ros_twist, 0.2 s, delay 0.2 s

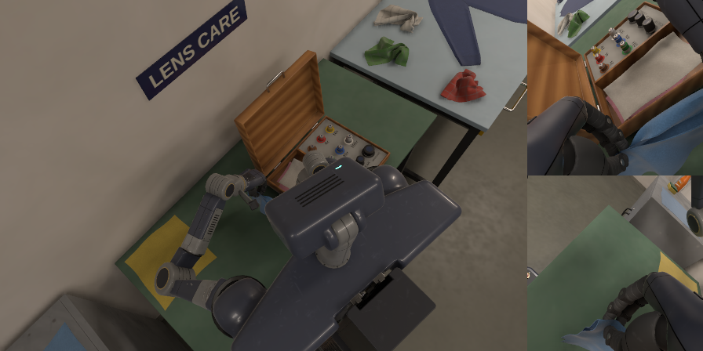R 248 -80 134, 0 0 -100, -18 98 0, 0, tips 16 43 122, 23 56 124, 6 56 124, -10 43 56, -22 41 51. L 418 -48 133, 0 0 -100, -18 98 0, 0, tips 16 -39 124, 23 -54 125, 7 -54 125, -10 -43 56, -22 -42 51. Base. Camera -81 170 1224, 43 -22 -87, -61 -78 -11

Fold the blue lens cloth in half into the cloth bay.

right_twist: {linear: {x: -0.005, y: -0.046, z: -0.002}, angular: {x: 0.00, y: 0.00, z: 0.00}}
right_gripper: {position: 0.000}
right_thumb: {thumb_x: 0.000, thumb_y: 0.000, thumb_z: 0.000}
right_index: {index_x: 0.000, index_y: 0.000, index_z: 0.000}
right_middle: {middle_x: 0.000, middle_y: 0.000, middle_z: 0.000}
right_ring: {ring_x: 0.000, ring_y: 0.000, ring_z: 0.000}
right_little: {little_x: 0.000, little_y: 0.000, little_z: 0.000}
left_twist: {linear: {x: -0.007, y: -0.048, z: 0.002}, angular: {x: 0.00, y: 0.00, z: 0.00}}
left_gripper: {position: 0.000}
left_thumb: {thumb_x: 0.000, thumb_y: 0.000, thumb_z: 0.000}
left_index: {index_x: 0.000, index_y: 0.000, index_z: 0.000}
left_middle: {middle_x: 0.000, middle_y: 0.000, middle_z: 0.000}
left_ring: {ring_x: 0.000, ring_y: 0.000, ring_z: 0.000}
left_little: {little_x: 0.000, little_y: 0.000, little_z: 0.000}
cmd_vel: {linear: {x: 0.000, y: 0.000}, angular: {z: 0.00}}
